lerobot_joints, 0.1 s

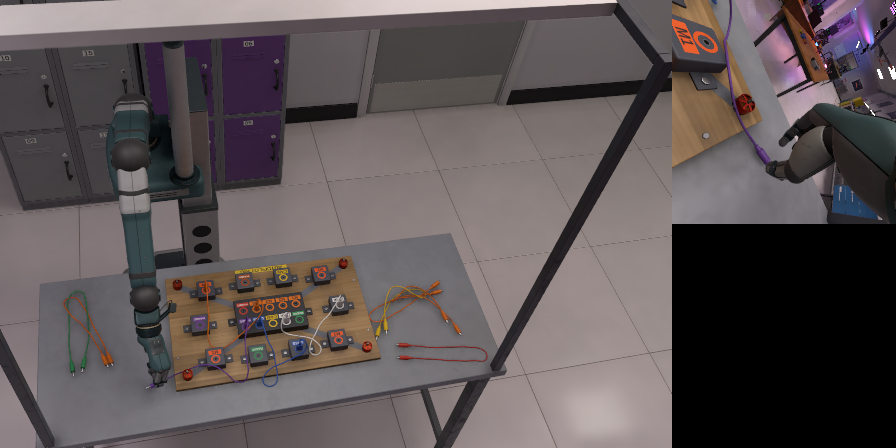R joints -87 61 80 -2 -25, 96 692 46, 26 10 -96, -29 96 2, 17, tips 15 25 125, 16 69 125, 6 44 74. Torso joints 744. Base. Camera 23 1654 1846, -23 -60 -77, -96 25 10
{"j1.pos": -87.1, "j2.pos": 60.9, "j3.pos": 79.9, "j4.pos": -1.7, "j5.pos": -24.8, "grip.pos": 18, "thumb_x.pos": 15.2, "thumb_y.pos": 24.5, "thumb_z.pos": 124.6, "index_x.pos": 15.6, "index_y.pos": 69.0, "index_z.pos": 125.2, "middle_x.pos": 6.4, "middle_y.pos": 43.8, "middle_z.pos": 74.0, "t1.pos": 743.7, "forward.pos": 0.0, "left.pos": 0.0, "turn_left.pos": 0.0}

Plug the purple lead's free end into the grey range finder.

{"j1.pos": -87.1, "j2.pos": 61.5, "j3.pos": 79.3, "j4.pos": -1.4, "j5.pos": -23.5, "grip.pos": 17, "thumb_x.pos": 15.3, "thumb_y.pos": 26.5, "thumb_z.pos": 124.1, "index_x.pos": 15.5, "index_y.pos": 69.1, "index_z.pos": 125.2, "middle_x.pos": 6.4, "middle_y.pos": 43.8, "middle_z.pos": 74.0, "t1.pos": 743.6, "forward.pos": -0.2, "left.pos": 0.0, "turn_left.pos": 0.0}
